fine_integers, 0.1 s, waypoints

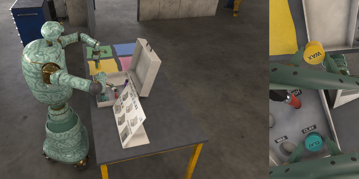R 399 -122 53, 0 -1 -100, -17 -99 1, 62. L 401 217 174, 1 0 -100, -33 -94 0, 57. Base. Camera 316 -1451 1160, 20 76 -61, 97 -25 1
39862,-12151,5347,31226,-2675,-39,6239,40092,21681,17423,30968,-5258,131,5705,0,0,0

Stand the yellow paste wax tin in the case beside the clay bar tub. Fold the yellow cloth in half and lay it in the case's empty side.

39751,-12190,8364,31229,-2666,-39,6239,40132,21700,17451,30969,-5257,138,5120,18,46,-2
